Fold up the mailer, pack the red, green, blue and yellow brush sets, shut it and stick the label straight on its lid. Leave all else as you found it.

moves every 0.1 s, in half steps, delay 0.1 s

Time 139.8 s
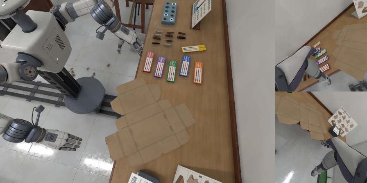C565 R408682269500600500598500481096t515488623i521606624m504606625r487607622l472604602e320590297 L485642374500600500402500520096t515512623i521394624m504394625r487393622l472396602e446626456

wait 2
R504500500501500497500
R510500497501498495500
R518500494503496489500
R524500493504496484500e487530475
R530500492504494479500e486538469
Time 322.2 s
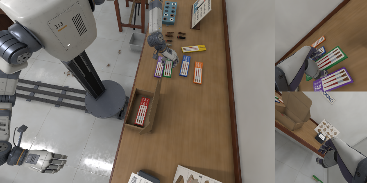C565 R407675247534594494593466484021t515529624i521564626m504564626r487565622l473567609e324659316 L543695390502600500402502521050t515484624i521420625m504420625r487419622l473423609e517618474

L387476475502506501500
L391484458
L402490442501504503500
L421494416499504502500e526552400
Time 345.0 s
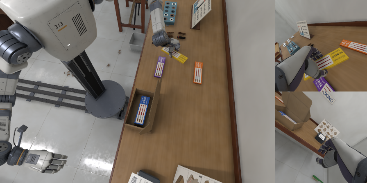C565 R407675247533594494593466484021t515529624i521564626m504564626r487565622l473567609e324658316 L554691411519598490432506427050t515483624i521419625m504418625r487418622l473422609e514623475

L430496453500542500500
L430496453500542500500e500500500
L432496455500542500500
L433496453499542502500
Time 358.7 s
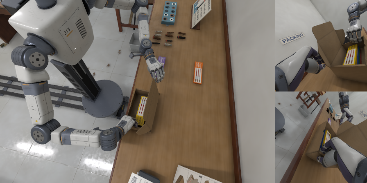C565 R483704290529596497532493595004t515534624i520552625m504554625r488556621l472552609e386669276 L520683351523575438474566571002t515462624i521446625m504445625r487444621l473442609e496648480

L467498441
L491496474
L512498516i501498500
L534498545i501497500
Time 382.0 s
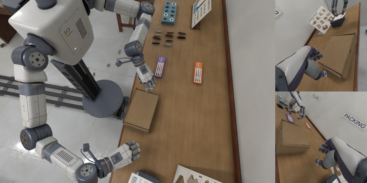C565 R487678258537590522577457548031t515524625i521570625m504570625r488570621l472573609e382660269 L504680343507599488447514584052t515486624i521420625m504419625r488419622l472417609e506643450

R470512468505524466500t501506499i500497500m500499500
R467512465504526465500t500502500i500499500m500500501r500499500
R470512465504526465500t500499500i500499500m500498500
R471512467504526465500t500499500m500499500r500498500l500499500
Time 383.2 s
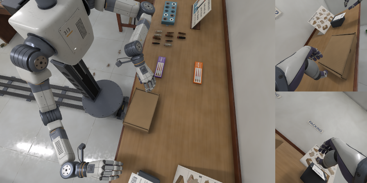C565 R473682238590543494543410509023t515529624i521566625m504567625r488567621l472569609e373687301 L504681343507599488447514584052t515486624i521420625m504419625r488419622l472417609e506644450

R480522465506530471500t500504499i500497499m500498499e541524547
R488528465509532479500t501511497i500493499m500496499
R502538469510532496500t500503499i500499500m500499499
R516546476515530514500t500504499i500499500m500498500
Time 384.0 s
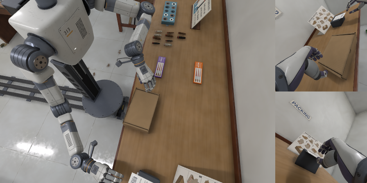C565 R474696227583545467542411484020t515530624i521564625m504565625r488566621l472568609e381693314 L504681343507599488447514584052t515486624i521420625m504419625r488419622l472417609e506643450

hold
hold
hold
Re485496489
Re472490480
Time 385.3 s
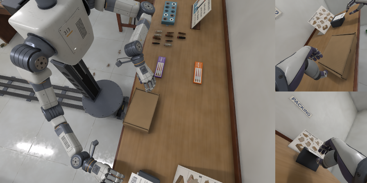C565 R474697227582547466543412482021t515529624i521564625m504565625r488566621l472568609e372690308 L504681343507599488447514584052t515486624i521420625m504419625r488419622l472417609e506643450

R545512485t500501500m500499500r500499500l500499500
R558514482
R551512482r500498500l500497500
R539508487t501505499i500497499m500499499
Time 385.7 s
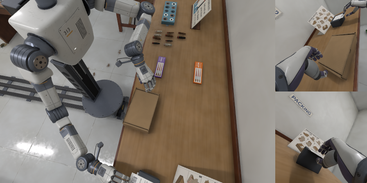C565 R482698224582547466543411482020t515529624i521564625m504564625r488565621l472567609e379690306 L504681343507599488447514584052t515486624i521420625m504419625r488419622l472417609e506643450

R528504489t501500500i500500501m500499500
R516500494t501505499i500498500m500498500
Rt501510497i500495498m500497499
Rt499498501i500499500m500501500
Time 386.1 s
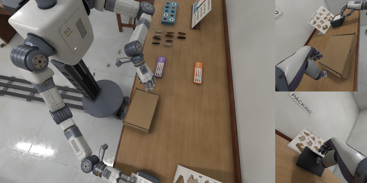C565 R487699223582547466543412482014t516533623i521563625m504562625r488564621l472565609e386689304 L504681343507599488447514584052t515486624i521420625m504419625r488419622l472417609e506643450

Rt499498502i500498501m500498501r500497500l500498500
Rt500498500i500500501m500499500
Rt500501500m500498500
hold
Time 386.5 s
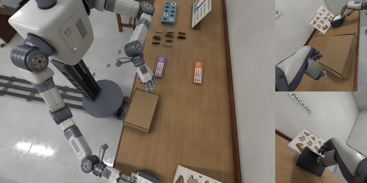C565 R487699223582547466543412482011t515534624i521560625m504560625r488561621l472563609e386689304 L504681343507599488447514584052t515486624i521420625m504419625r488419622l472417609e506643450

Rt500502501i500497500m500497500r500497500l500497500
Rt499500500i500499500m500499500
Rt500507497i500495498m500498499
Rt500503499i500498499m500499500
Rt501509498i500495499m500498500
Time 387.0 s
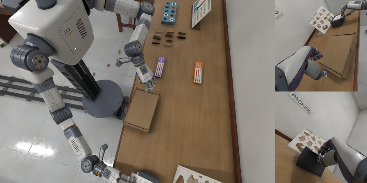C565 R487699223582547466543412482004t515538623i521556624m504558625r488558621l472560609e386689304 L504681343507599488447514584052t515486624i521420625m504419625r488419622l472417609e506643450

Rt502514496i499493498m500496499
Rt502516494i499491497m500496498r499495500l500495500
Ri499490496m500495498r499494500l500494500
Ri500489496
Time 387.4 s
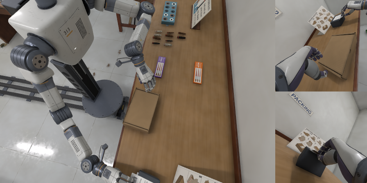C565 R487699223582546466543411482000t515543622i520556625m504557625r487556621l472557609e386689303 L504681343507599488447514584052t515486624i521420625m504419625r488419622l472417609e506643450

Rr501497499
R500504500501500502500t502514494m501495498r501497499
R490504504
R481502509l500499500
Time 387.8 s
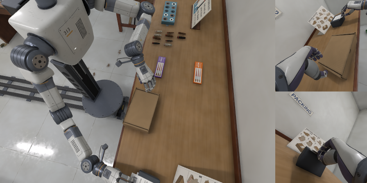C565 R487699223582547466543412482000t516543622i521555625m504556625r487555622l472554609e386689303 L504681343507599488447514584052t515486624i521420625m504419625r488419622l472417609e506643450

R469502513i499489496
R456500519m500494498r501496498
R442498524e445506521
R436500526e437504525
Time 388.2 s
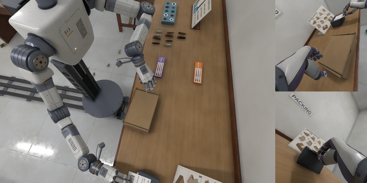C565 R481699225582547466543412482000t516543622i521556625m504556625r488554622l472553609e382690305 L504681343507599488447514584052t515486624i521420625m504419625r488419622l472417609e506644450

R429500527e428502530
R424494531t501514494l501499500e428500536
R421484534e425496536
R424470531r500501500e427488532
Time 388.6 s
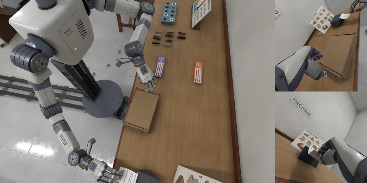C565 R467698231581547466544412482000t516546621i521556625m504556626r488551620l472553609e368691311 L504681343507599488447514584052t515486624i521420625m504419625r488419622l472417609e506644450

R439442524e424478513
R463418521e427470495 L502500499500502500500t500499500r500502500l500502500
R503424543e445476495 L506504498500506500500t500495500i500502500m500501500
R536448572500498500500e470488505 L510504496497510500500t500496500i500504500m500504500r500504500l500504500
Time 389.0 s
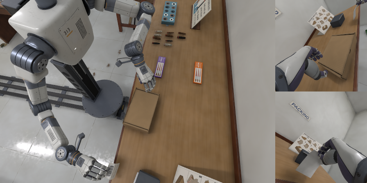C565 R457686236581547466544412482000t516546621i521556625m504556626r488552620l473552609e354687315 L504681343507599488448514584051t515486624i521420625m504419625r488420622l473418609e506644450

R559466592e486496512 L513506497497512500500t500496500i500502500m500501500
R564468598499496498500e492498507 L513506497497514500500t500490499i500505500m500503500r500504500l500504500
R564468595 L513506497499516498500t500499500i500501500m500500501l500503500
R560470594500496500500 L512506495499516498500t500495500i500504500m500503500r500504500l500504500
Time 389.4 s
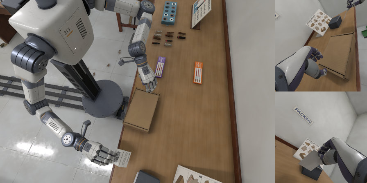C565 R468679253582547467544412483000t516546621i521556625m504556626r488552620l473552609e349685315 L507682342506599486455515588039t515478624i521425625m504422625r488424622l472422609e507643452

R560472594 L512506495497514500500t500501501i500504500m500504500
R558474595 L512506495497514500500t500498501i500505500m500505500r500504500l500504500
R557478593500498500500e519500473 L513508497497514500500i500504500m500505500
R553482592e530506482 L513506497497516500500t500496500i500504500m500505500r500504500l500504500e505486506
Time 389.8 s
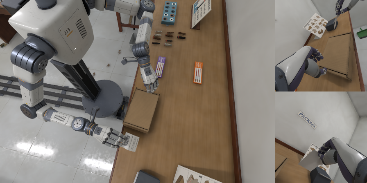C565 R479674271582547468544412483000t516546621i521556625m504556626r488552620l473552609e349683310 L509683341506599484465517592034t515477625i521429625m504427625r488429622l472427609e507642454

R549490590e536514496 L513506497497516500500t500499500i500501500m500502500
R547492591 L513506497497514500500t500493499i500502500m500501500r500504500l500504500
R544496591 L512506495497514500500t500496500i500503500m500505500r500503500l500503500
R543498590e545528527 L512506495497514500500t500495499m500502500r500504500l500504500
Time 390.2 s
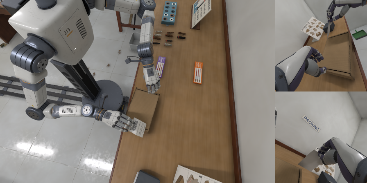C565 R488672289582547469544412483000t516546621i521556625m504556626r488552620l473552609e355685309 L511684340504598482474518595026t515472624i521432625m504430625r488433622l472431609e508639455

R540500589500498500500e545530540 L512506495499514498500t500498500i500504500m500504500l500503500
R540500589e548530546 L512506495499514498500t500497500i500501500m500501500r500504500l500504500
R540498589e549528550 L512506495497516500500t500491498i500504499m500503499l500503500
R538500581 L512504495496514498500t500499500i500501500m500501500
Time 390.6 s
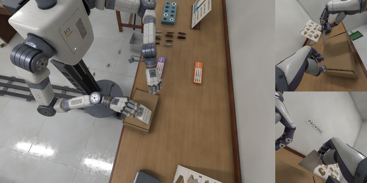C565 R496672306583547469544412484000t516546621i521556625m504556626r488552620l473552609e365691315 L513685339503598481483519597019t515468624i521436625m504434625r488437622l472435609e508638454

R526500554 L509504498t500494498i500505499m500503499
Lt500502501i500502500m500504500
Lt500497500m500501500
R499500498t502511496 Lt500503502i500500501m500502501
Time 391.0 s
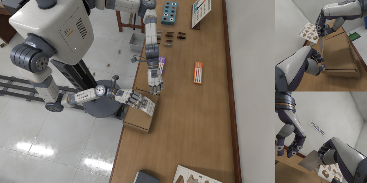C565 R501672315583547469544412484000t516546621i521556625m504556626r488552620l473552609e371694322 L515686339503598479488521597011t515465623i521440625m504438625r488439622l472437609e508637454

Lt500496499i500502500m500501500
R498502504497500500500 Lt500503500i500500501
R495504510494502502500
R493508514491504502500 Li500499500
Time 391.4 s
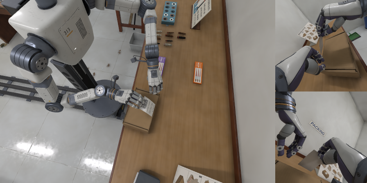C565 R500672315583547469544412485000t516546622i521556625m504556626r488552620l473552609e371694322 L515686339503598479488521597010t515465624i521440626m504439625r488439622l472437609e508637454

R492506515490504504500 Lt500501501
R493506514491504502500
hold
hold
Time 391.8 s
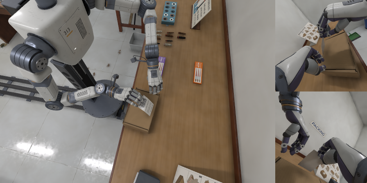C565 R499673318581547464546412489000t516546622i521556625m504556626r488552620l473552609e370694325 L515686339503598479488521597013t515467625i521440625m504439625r488439622l472437609e508637454

hold
R497510503
R494520505
R488528508
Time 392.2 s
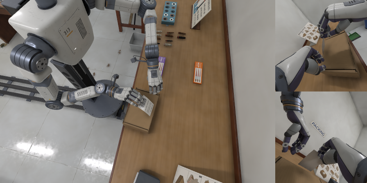C565 R499674318581546464546412489000t516546622i521556625m504556626r488552620l473552609e369695326 L515686338503598479488521597013t515467625i521440625m504439625r488439622l472437609e508637454

R484528506
R477532507
R472534508e465492512
R471538509
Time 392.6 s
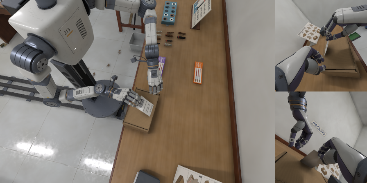C565 R495680319581547464546412489000t516546622i521556625m504556626r488552620l473552609e365694330 L515686338503598479488521597013t515467625i521440625m504439625r488439622l472437609e508637454

R474542509
R477544507
R480544507
R488528505t502512495
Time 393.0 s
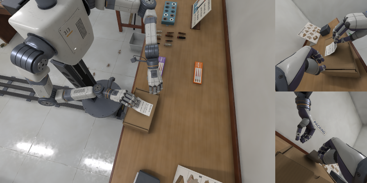C565 R490688321581546464546412489000t516546622i521556625m504556626r488552620l473552609e358692331 L515686339503598479488521597013t515467625i521440625m504439625r488439622l472437609e508637454

hold
R500502500
hold
hold
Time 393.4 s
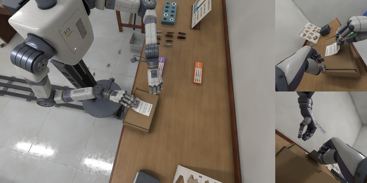C565 R489690322581546464546412489000t516546622i521556625m504556626r488552620l473552609e357691329 L515686338503598479488521597013t515467625i521440625m504439625r488439622l472437609e508637454

Rt503521489i499483493m500492496r500499500 L490506458510498502500
Rt504524487i499482492m500491495 L479514415518492503500
Rt504524486i498481491m501490495 L469518384524490503500e499494355
Ri496480491r500499500l500499500 L469520387524488503500e489488356
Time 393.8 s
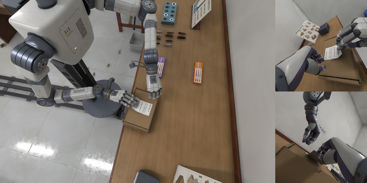C565 R489690322581547464546412489000t516547621i525555625m504556626r488551620l473552609e357691329 L512688329502599486485514598013t515467625i521440625m504439625r488439622l472437609e509637445

Rt504524487m501489495 L476526415518492503500
Rt504516492i496484493m500490495 L485534446511494501500
Rt504514494i500484494m500491496 L495540476506496500500
Rt503511496i500488496m500493497 L499536490
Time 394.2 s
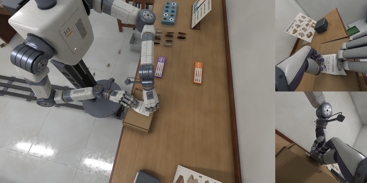C565 R489690321581546464546412489000t515548621i522556626m504557626r488551620l473551609e357692330 L508693314500600498480502598013t515467625i521439625m504439625r488439622l472437609e506637423

Rt500504498i498495498m500498499 L499524498
Rt499500500i498501500m500501500r500501500l500501500 L500514503
Rt499499500i499502500m501502500r500503500l500502500
Rt500500499i499500500m501500500r500502500l500501500 Lt500501500
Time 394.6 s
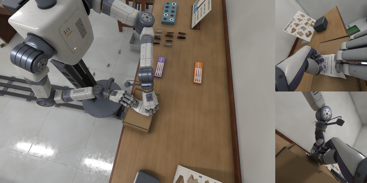C565 R489690322581546464546412489000t515546622i520557626m504558626r488552620l473552609e357691329 L508696314500600498479502598012t515466624i521439625m504439625r488439622l472437609e505639420

Rt500498499i499502499m500502499r500503500l500503500
Rt500497499i499503499m500503499r500503500l500503500
Rt500497500m500502500l500503500
Rt500493501i500504500m500503500r500506501l500506500
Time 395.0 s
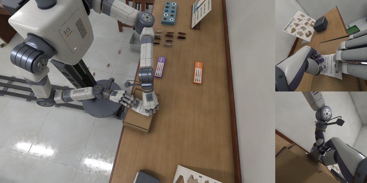C565 R489690322581546464546412489001t514544621i519560625m505560625r488555620l473555609e357692329 L508696314500600498479502598012t515467624i521439625m504439625r488439622l472437609e505639420

Rt501489503i501502500r500506501l500507500 Li501500500
R499500498t501485503i501503500m500504499r500507501l500507500
R483500504t501486503i501502500l500507500
R463498509t501486502i501504500m500504500r499505500l499507500
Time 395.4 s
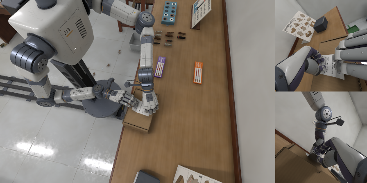C565 R488690322581546464546412489017t515532623i520563625m505564625r488563622l473563609e357691329 L508696314500600498479502598012t515466624i522440625m504439625r488439622l472437609e505639420

R450492501t500491501 Li499500500
R445486482i501503500m499503500r500504500l500504500 Lt497500500
R450484451t499502499i500502500
R456482427i500503500m500503500r500504500l500503500 Lt497501500
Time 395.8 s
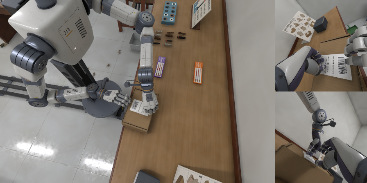C565 R479688321581546464546412489032t516520625i521567625m504568625r488568622l473570609e349688328 L508696314500600498479502598013t517467624i521439625m504439625r488439622l472437609e505639420

R458478415
R458478412501500502500t500499500i500504500m500504500r500504500l500504500e455450433 L497510503t496501500
R465478411505494509500e458444427 L471496512t497500500m500499500
R475478410509488519500t500496500i500505500m500505500r500504500l500505500e465434414 L442488521t499496499i500502499m500501500
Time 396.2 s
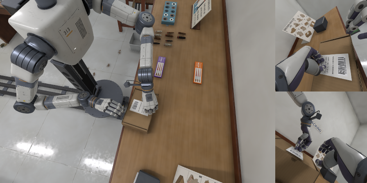C565 R470684305581547465546412488034t515522624i521571625m504571625r488572622l472573609e339679316 L507696314500600498479502598012t515467624i521440625m504439625r488439622l472437609e505639420

R479474412510484523500e474416393 L446498520t502492498i500504499
R478472413512484524500t500495500i500505500m500505500r500505500l500505500 L468516512t501501500i500499500m500500501
R479474412512484524500 L490522504
R481478411512484524500t500495500i500505500m500505500r500505500l500505500 L491510502
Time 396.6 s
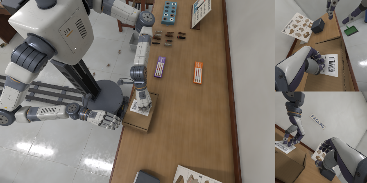C565 R466680288576561477560421488044t515518624i521576625m504577625r487577622l472579609e334664297 L499696317501600498479502598008t515463623i521441625m504440625r488439622l472437609e505640423

R483478409511484525500t500496500m500503500 L464494513t500504502
R483478417511486522500 L437484522t500504502i501499501
R490482445507492515500 L443496520
L469516511t501500500e498508504
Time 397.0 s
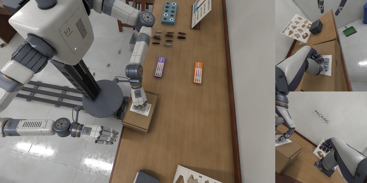C565 R462676272567573490572432489052t515514624i521580625m504580625r487580622l472583609e333639279 L491695319500600498479502598014t515468625i521439625m504439626r488439622l472437609e505641425

R499498496 L490524504
L500506500i499499500m500499500r500499500l500499500
L504474510500500500500
L507442526497500500500t501503500i500497500m500496500r500497500l500497500
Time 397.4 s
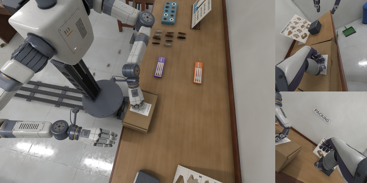C565 R462676271566574490573433489052t515513624i521580625m504580625r487581622l472583609e333636277 L489696320500600498479502598014t514468625i521439626m504439626r488438622l472436609e505641425

L512434548494498500500
L515454569493496498500t500505500i500496500m500496500r500496500l500496500
L518472579493494498500i500496500m500497500r500496500l500496500
L520478581492494499500t500504500i500495500m500496500r500495500l500495500e507490594
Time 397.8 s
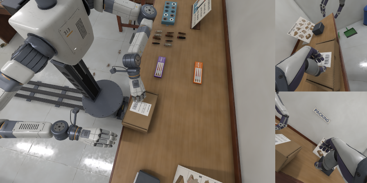C565 R462676271566574490573433489052t515513624i521580625m504580625r487581622l472583609e333636277 L491686330501600494478506597022t515472625i521435626m504434626r488434622l472432609e508638434

L518480579492496499500t500504500m500496500l500496500
L518480579492496497500t500504500i500496500m500496500r500496500l500496500
L517478581492496497500t500504500i500496500m500496500r500496500l500496500
L518478579493496498500t500504500i500496500m500496500r500496500l500496500
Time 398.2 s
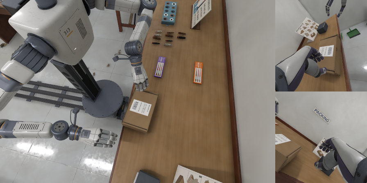C565 R462676271566574490573433489052t515513624i521580625m504580625r487581622l472583609e333636277 L495682345503599489475512596032t515476625i521430626m504429626r488429622l472427609e509636453

L518478579492496499500t500505500i500496500m500496500r500496500l500496500
L516482573493496498500
L511488549496496498500
hold
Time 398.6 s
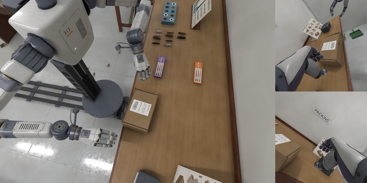C565 R462676271566574490573433489052t515513624i521580625m504580625r487581622l472583609e333636277 L498678360505598483472517594041t515481625i521425626m504425626r488425622l472423609e505634471

L501500502
hold
hold
hold
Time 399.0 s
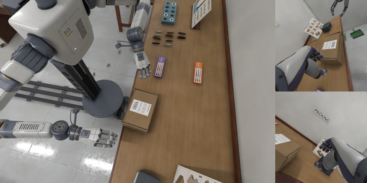C565 R462676271566574490573433489052t515513624i521580625m504580625r487581622l472583609e333636277 L499678361505598483472517594042t515481625i521425626m504425626r488424622l472423609e504634474

hold
L500500500
hold
hold
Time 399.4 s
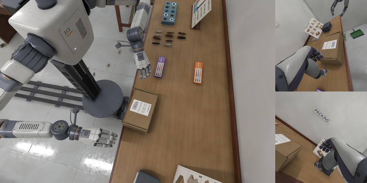C565 R462676271566574490573433489052t515513624i521580625m504580625r487581622l472583609e333636277 L498678361505598483472517594042t515481625i521425626m504425626r488424622l472423609e504634474

hold
hold
hold
hold
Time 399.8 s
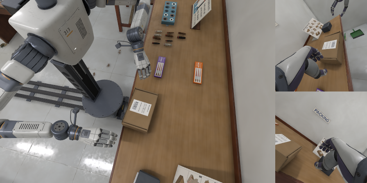C565 R462676271566574490573433489052t515513624i521580625m504580625r487581622l472583609e333636277 L498677361505598483472517594042t515481625i521425626m504425626r488424622l472423609e504634474

hold
hold
hold
hold
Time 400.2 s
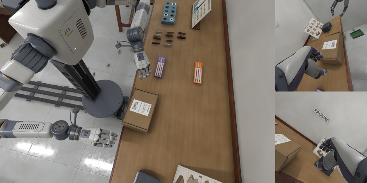C565 R462676271566574490573433489052t515513624i521580625m504580625r487581622l472583609e333636277 L499677361505598483472517594042t515481625i521425626m504425626r488424622l472423609e504634474

done
